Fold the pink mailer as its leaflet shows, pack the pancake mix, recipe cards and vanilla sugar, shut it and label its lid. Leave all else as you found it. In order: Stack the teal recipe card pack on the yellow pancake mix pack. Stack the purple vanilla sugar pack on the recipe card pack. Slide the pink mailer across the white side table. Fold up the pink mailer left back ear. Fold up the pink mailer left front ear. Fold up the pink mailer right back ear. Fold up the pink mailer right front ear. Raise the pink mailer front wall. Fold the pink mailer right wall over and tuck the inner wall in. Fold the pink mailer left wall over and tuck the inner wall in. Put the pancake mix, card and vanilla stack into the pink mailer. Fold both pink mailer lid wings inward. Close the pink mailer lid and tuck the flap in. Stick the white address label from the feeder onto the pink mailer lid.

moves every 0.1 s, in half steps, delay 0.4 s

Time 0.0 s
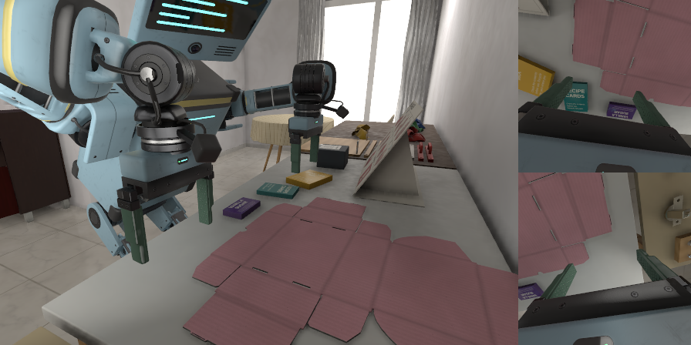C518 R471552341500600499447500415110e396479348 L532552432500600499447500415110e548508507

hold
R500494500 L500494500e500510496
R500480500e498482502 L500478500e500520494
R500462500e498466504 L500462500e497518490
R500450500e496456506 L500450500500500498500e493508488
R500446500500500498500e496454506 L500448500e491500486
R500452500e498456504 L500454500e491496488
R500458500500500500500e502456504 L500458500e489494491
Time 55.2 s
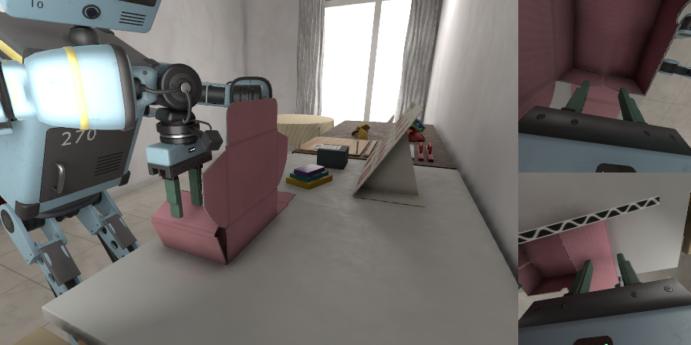C518 R468555373502600503453504412051e401502331 L495563430501600499413501549052e493512508

hold
hold
R502504498
hold
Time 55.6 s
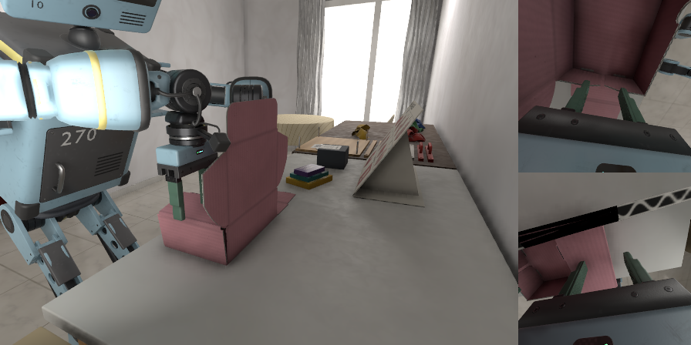C518 R470557376500600501453501412066e405502334 L495563430501600499413501549052e493512508

R504506500496500498503 L498534504
R506514506487500481500 L498528504
R511522509478500461500 L498522504
R513524511473500453500
R515524513475500453488
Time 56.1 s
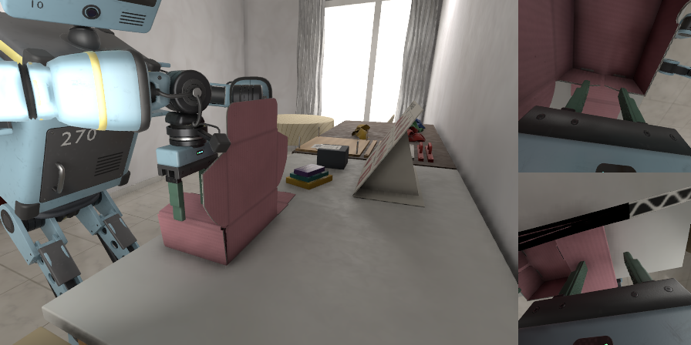C518 R470557376501600501453501412066e405502334 L495563430501600499413501549053e493512508

R521520513482498465500
R524518509489498479476e510506507
R516526497493500490500
R504538492498500498487
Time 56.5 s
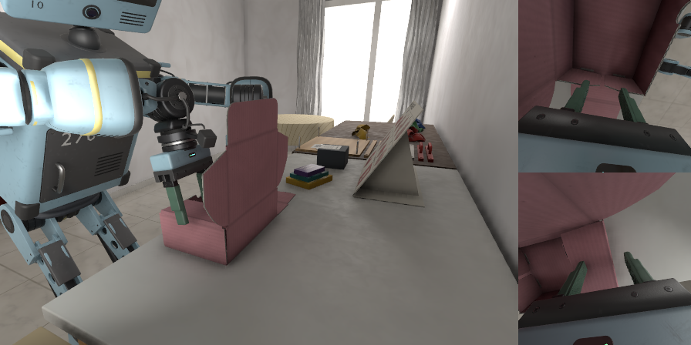C518 R471561378524596487453500412069e403502332 L495563430500600499413501549054e493512508

R495542488
R495540490502498502490
R495530486502500500490
R493530486500500502495
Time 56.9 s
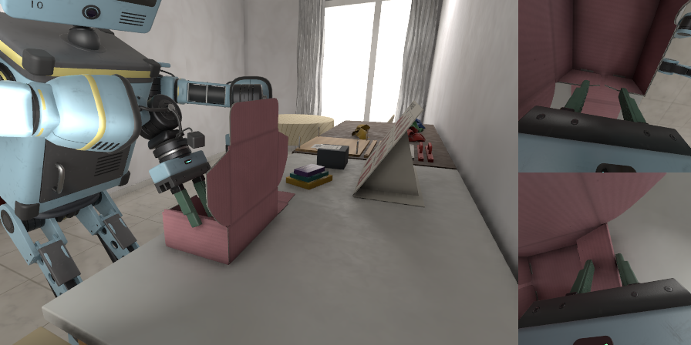C518 R475564379542588478453500412039e403504333 L495563430501600499413501550054e493512508

R493526486
hold
hold
hold
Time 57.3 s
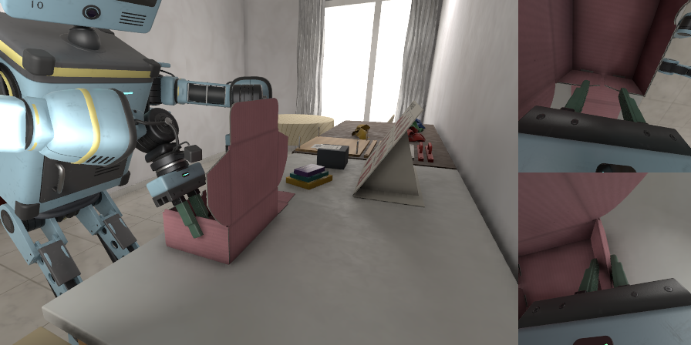C518 R474569377543588479454501411021e401508331 L495563430501600499413501550054e493512508

hold
R497518488494502504494
R495528484488502509489
R493536482488502509500
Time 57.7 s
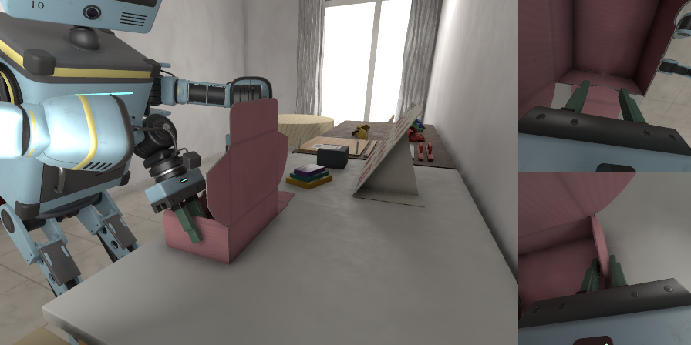C518 R473572377543588479454501411019e400509331 L495563430500600499413501550054e493512508

R493542482492502508497
R491548482e504516506
R491554482494504508496e506518508
R493554482494504506504e509520510
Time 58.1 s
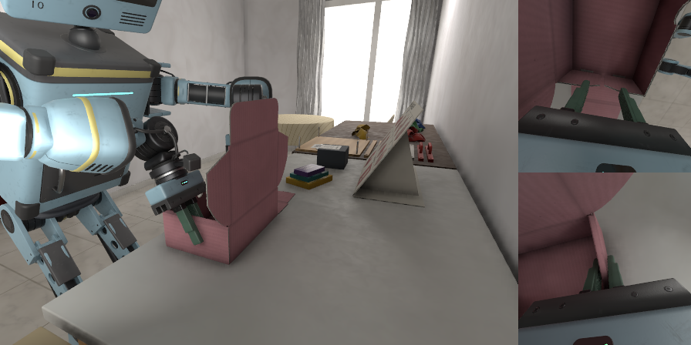C518 R473573376542588476454498411010e401509332 L495563430500600499413501550054e493512508

R493554484492504508500
hold
L500522500
hold
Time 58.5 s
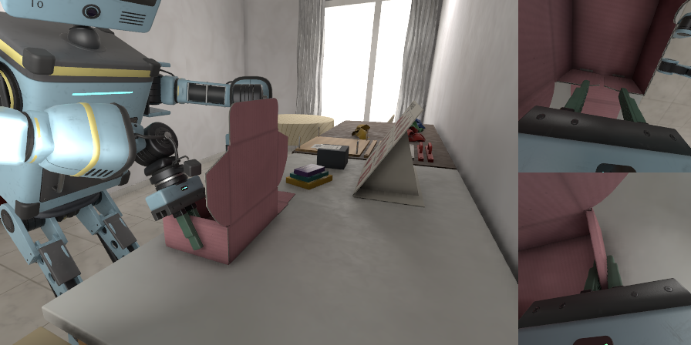C518 R473576376542588476455497411010e401511332 L495563431500600499413500550054e493512508

hold
hold
hold
R497532486494504504490 L498504502
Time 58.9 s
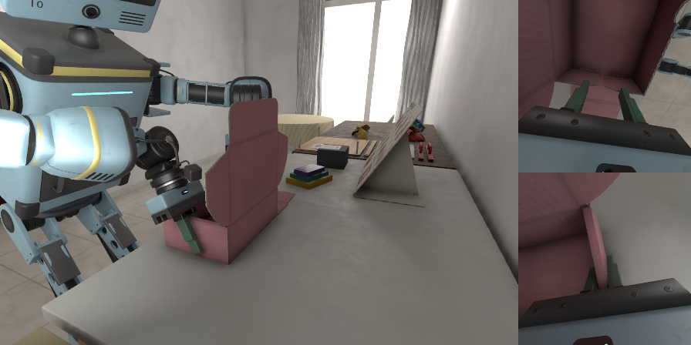C518 R473578376541588476455497411010e401511332 L495563431500600499413501550054e493512508

R499522490498502502500 L496484506502496502500
R502512494502502500500 L497468522500476500500e503476522
R504502496502502500500 L502460540500452498460
R504500496502502500500 L511472559500430500460
R504500498 L522486571500414500460
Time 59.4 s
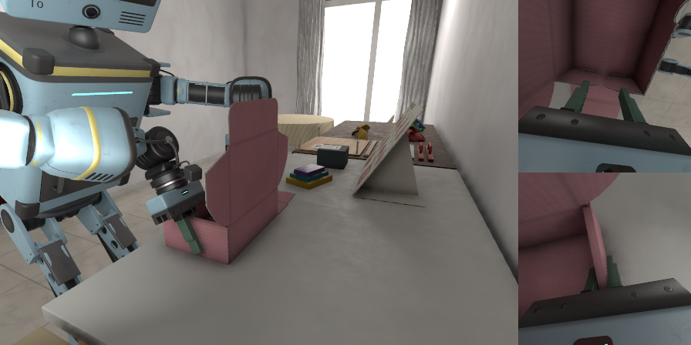C518 R473578376541588477455497411009e401511332 L495563431500600500413500550054e493512508

R502500500500500500500 L532504574500408500460
L540516570502408500500
L548526566502408502500e487506561
L553534563500408500500e487506553
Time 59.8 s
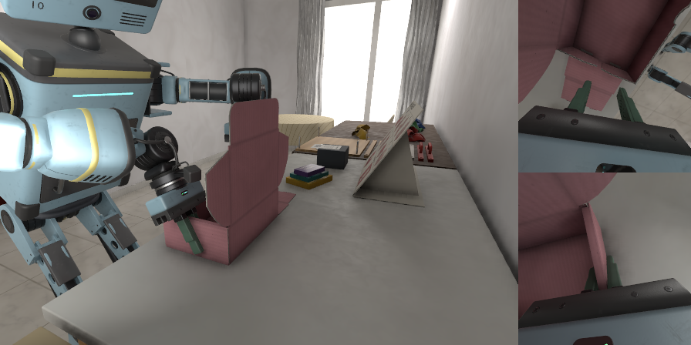C518 R473578375542588478454500411009e400512331 L495556439500600500402501520041e493508516

L557546563500418500500
L557560559500432500500
L555570549502450500500
L546576538502464500500
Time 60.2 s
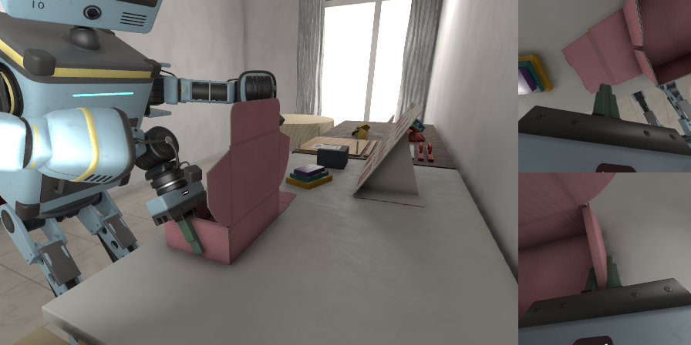C518 R473578375542588478454500411009e400512331 L503559454500600500411500454000e491510530

L527568521500480500500
L510554505
L500530498500500498500
L498512498
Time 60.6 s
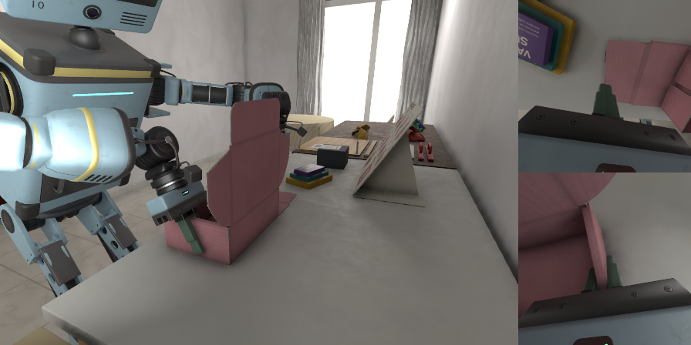C518 R473578375542588478454500411009e400512331 L515570467500600500446500416000e488514539

hold
hold
hold
L499502486
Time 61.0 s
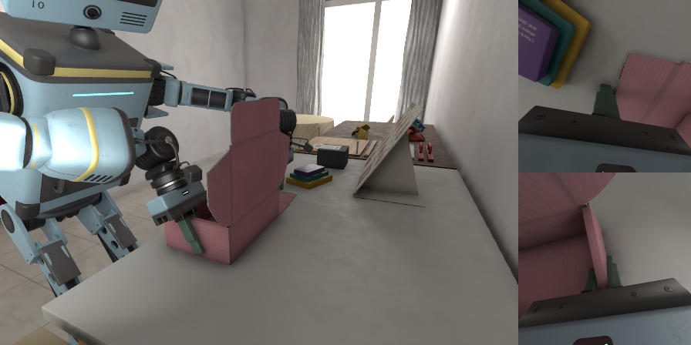C518 R473578375542588478454500411009e400512331 L519582469500600500454500411000e487519539

L499502476
R500502500 L499502476
L499500488
L498494494e502490498
L498488494
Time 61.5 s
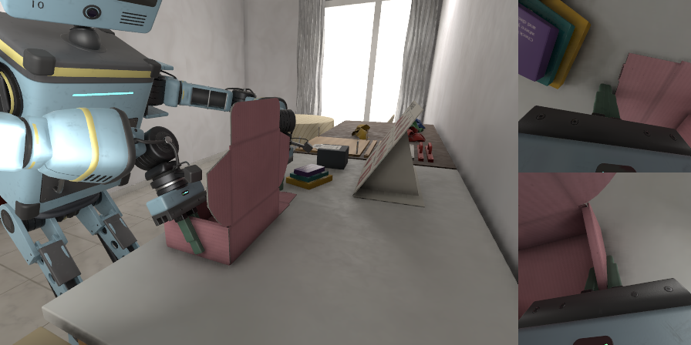C518 R473578375542588478454500411009e400512331 L519582469500600500454500411000e487519539

L498478494
L496470492
L493462486
L489460481
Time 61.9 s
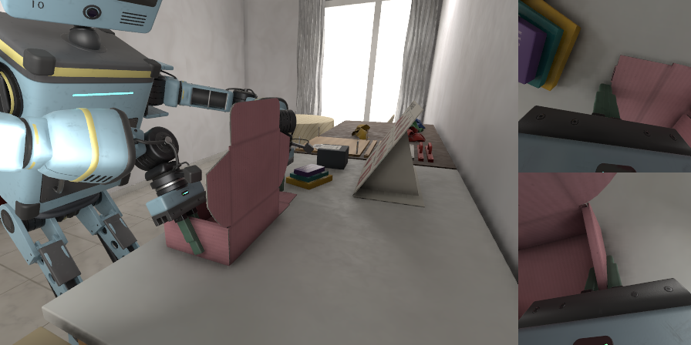C518 R473578375542588478454500411009e400512331 L519581466500600500454501411000e488518536

L487462473
L482466467496500502500
L480478463488500507500
L478492457479500511500
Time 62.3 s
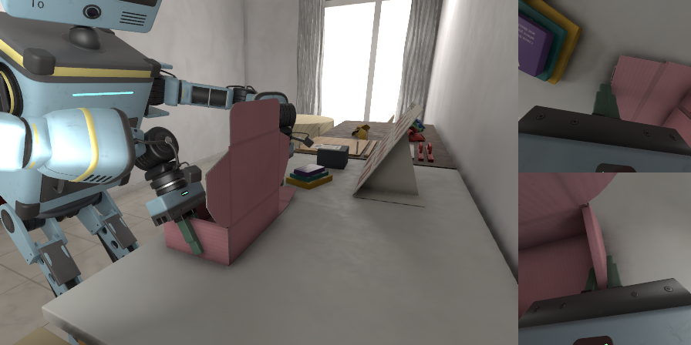C518 R473578375541588478454499411009e400512331 L518576465500600501454501411000e489516536

L473502451473500515500
L473504451475500515500
L480490465482500509500
L487478477e504490492
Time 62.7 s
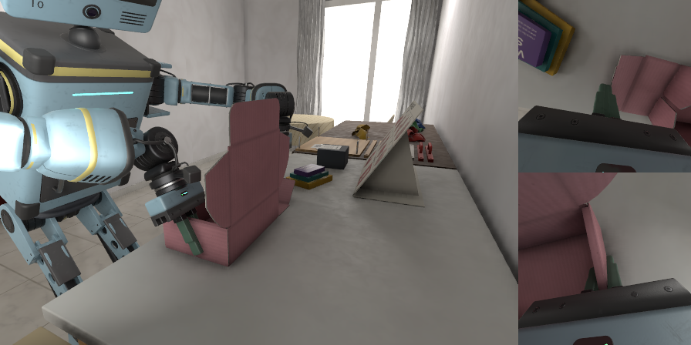C518 R473578374541588478453499411009e400512331 L516568460499600498454498411000e490514533

L487468475500500500500
L484464469504500498500
L480466461506500496500
L478468457508500496500
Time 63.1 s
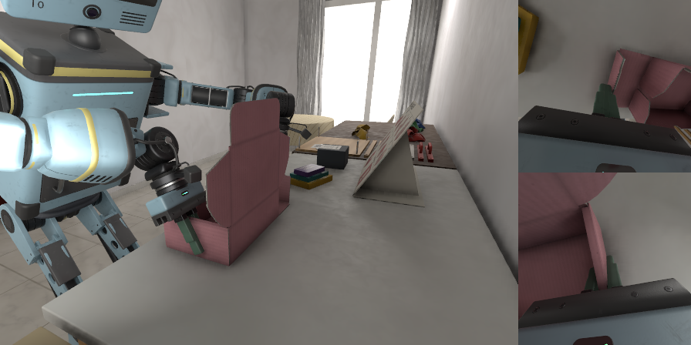C518 R473578375542588478454500411009e400512331 L511567451490598482455480413000e490517533

L475474453510500495500
L475480451512500493520
L478488455512502493500
L482494463512502493540
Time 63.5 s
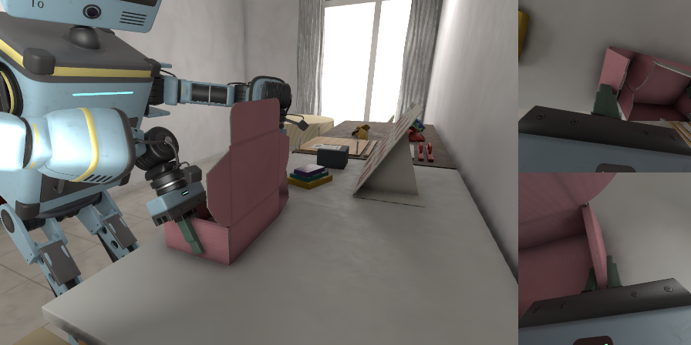C518 R473578375542588478454500411009e400512331 L508560445492598484455482412000e491513527

L487502473510500495500e502486456
L489506477508500496533
L489512481506500496500
L491514484504500498500
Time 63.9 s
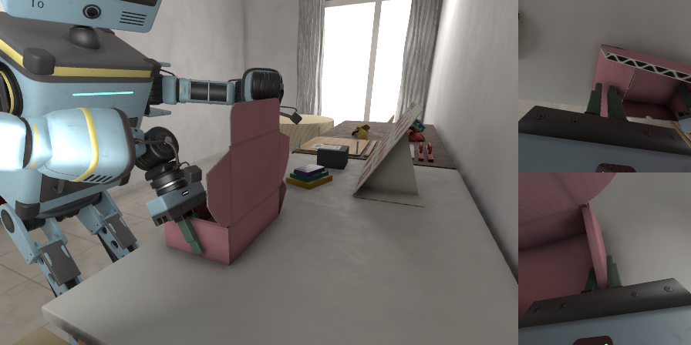C518 R473578375542588478454500411009e400512331 L503555435496600492454491412019e493510515

L496510492504500500500
L498506496502500500500
hold
hold
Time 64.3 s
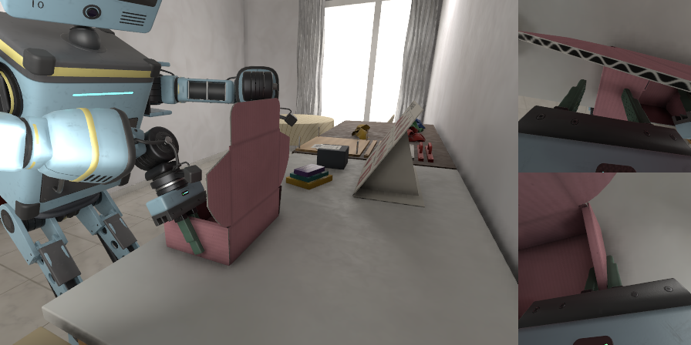C518 R473578375542588478454500411009e400512331 L500556429500600498454498411066e493508507

hold
L498512496491500478504
L494520492480500457500
L493524488473500449500
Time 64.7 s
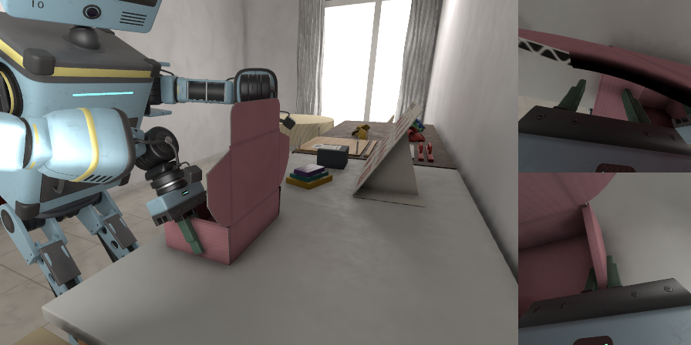C518 R473578375542588478454500411009e400512331 L499558428500600500454500411066e493509505

L495524484475500453484
L501520476482502465500
L507516474489502479472
L509526489493500490500
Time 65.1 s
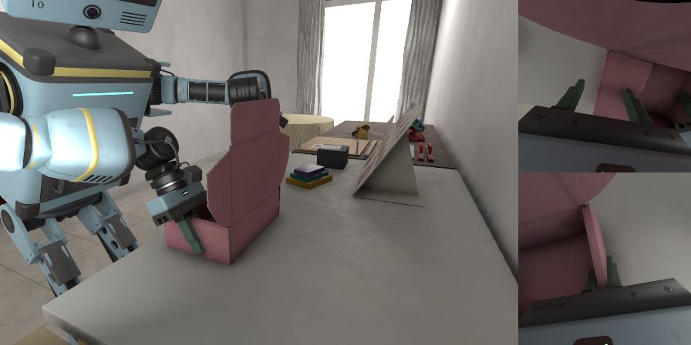C518 R473578375542588479454500411009e400512331 L499559427515599493454500411070e493510508

L508538506498500496487e499514510
L507542514500500500500e499512514
L505538512500500502487
L507528514
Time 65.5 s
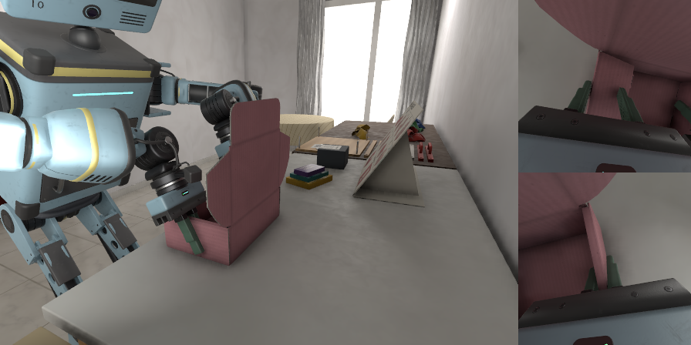C518 R473578375541588478453500411009e400512331 L499563423541589479454501411042e493513510

L507528514502500502490
L509534516508500500500
L509538516512500497492
L509536516512498495494
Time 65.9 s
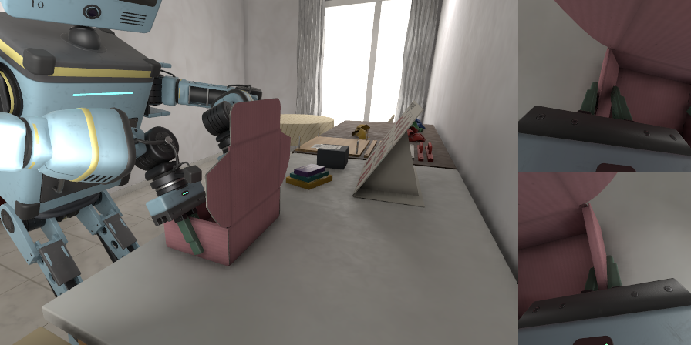C518 R473578375541588478453500412009e400512331 L500569425542588478454500411022e493515512

L509544514510498497500
L509552514
L507552514508498500496
L507550514
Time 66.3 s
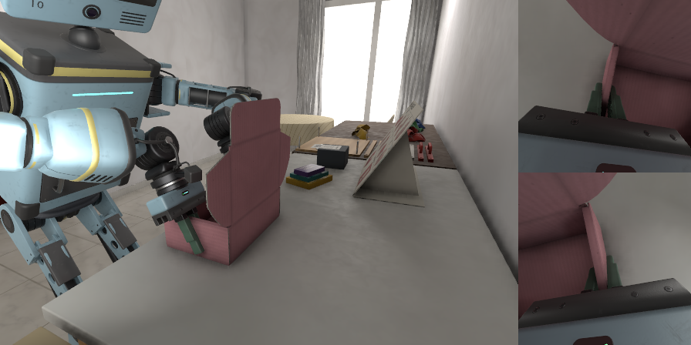C518 R473578375541588478454500411009e400512331 L501573427543588479453502412010e492517513

L507550514
L507550514
hold
hold
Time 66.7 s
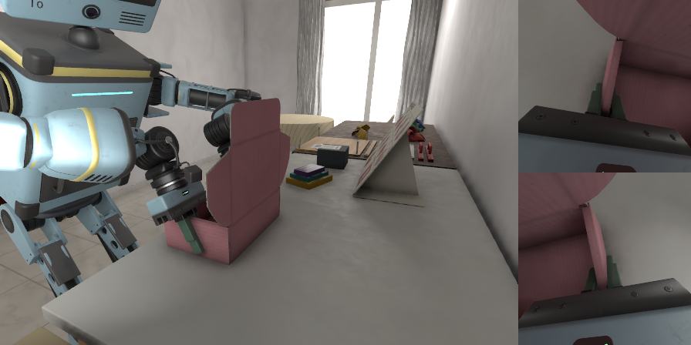C518 R473578376541588479454500411009e401512332 L502577427544587479453503412010e492519514

hold
hold
hold
R498482498500500500515 L503522514510498499514
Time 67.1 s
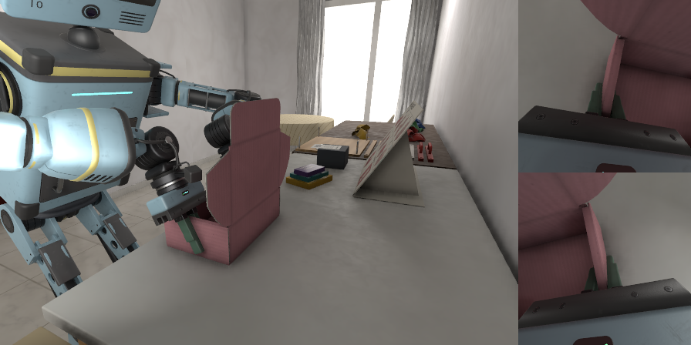C518 R473578376541588479454500411009e401512332 L502578427544588480453503412010e492520514

R492462502500500502500 L497500516e502488496
R478436509502498506500 L485462515506498502500e504472502
R465422518505498510500 L469426516500498506500e507458514
R461422516507498510500e488450493 L463410516499498510500
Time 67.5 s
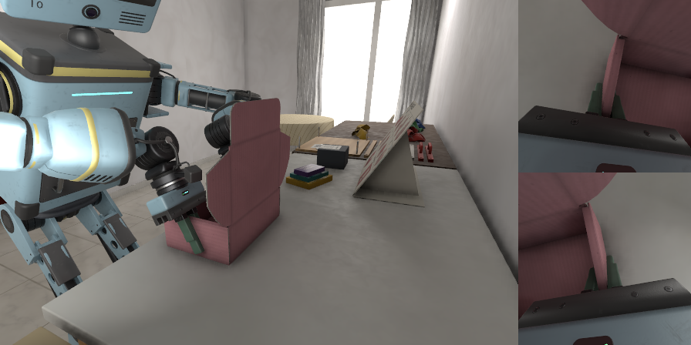C518 R473578376541589479454500411009e401512332 L502578427543588480453503412012e492520514

R468430508505494510503 L469414520501496512523
R489446487502480506500 L506436540503484514500
R506466466500466500500 L545462564505470516532
R516474455500460496500 L577480584507458516500
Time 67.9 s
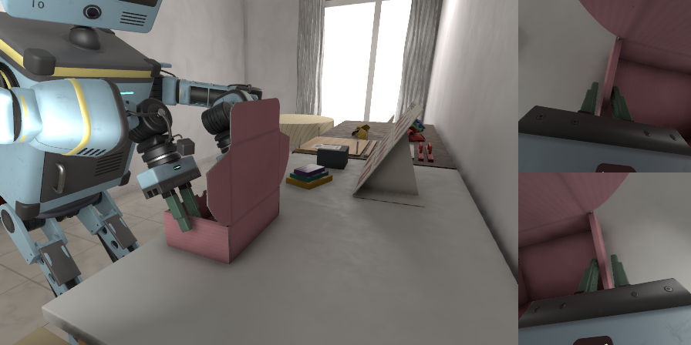C518 R468564378537591481455500411024e399505330 L497568431539591483454503411024e493515515

R518476453498460496500 L589490593509450514532
R518476453496460498500 L595498597507442514500e491492551
R516476457496460500503 L597502595503438516526e490494545
R514478459496462500500 L597504593499436516500e490498539
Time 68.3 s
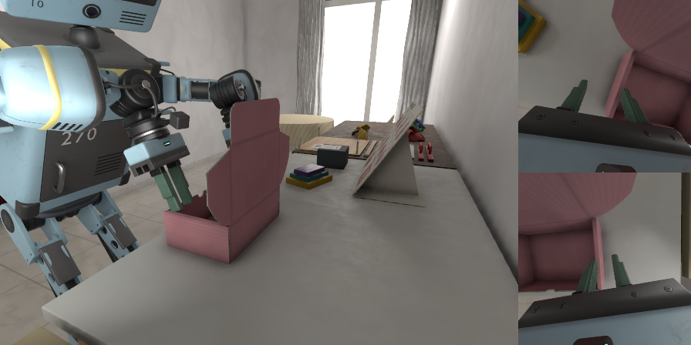C518 R466553374538592488471500404027e393498326 L501556441531594490468500405068e493508522

R512478461494462500500 L595506591497434514500e492504528
R510478461494460504500 L593508593495432512500e491502526
R510476465494460504500 L587508591493432512500
R510474467494460504500 L572506578492444508500
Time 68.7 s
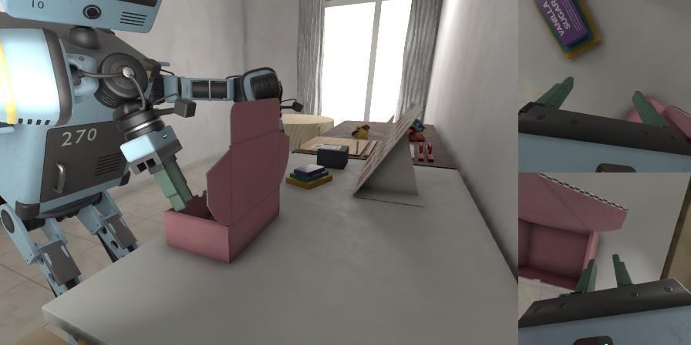C518 R469548364540591498500497400030e384498322 L521555462521598504510502401110e491507533

R510474469494460506503 L553504559492458504500
R511472473494458506500 L528502531496476502500
R513470477494456506500e519482509 L509500510
R515466481494454508500
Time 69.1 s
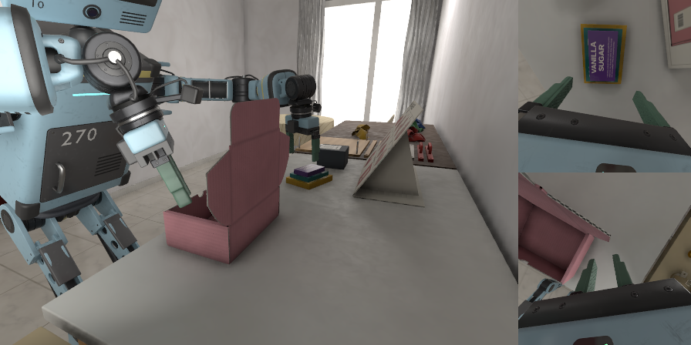C518 R471543357538592505529494404030e381496321 L540557481507600506556501417110e489507538

R519462489496452508500
R527456511501450510500
R532448530505448510500 L502502500
R533452546508456508500
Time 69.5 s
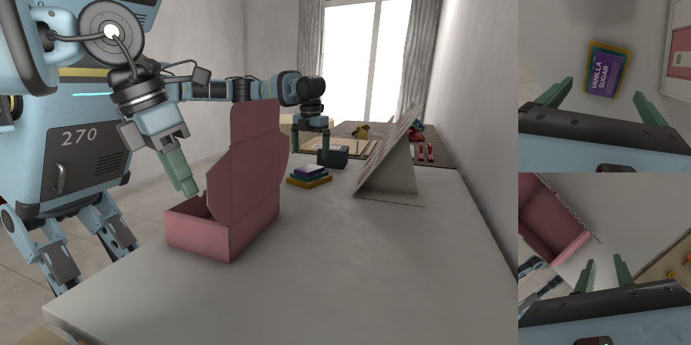C518 R474536351530595512557492418033e383494322 L545557487505600505568500427110e488508539

R529464549510468503500
R518480533506484502500
R507494512502494500500
hold
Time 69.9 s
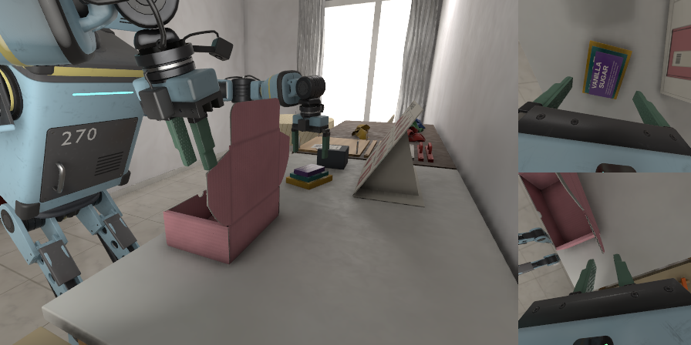C518 R480526355517596523583498445033e394491328 L545557487505600505568500426110e488508539

hold
R500500500
hold
L500504500
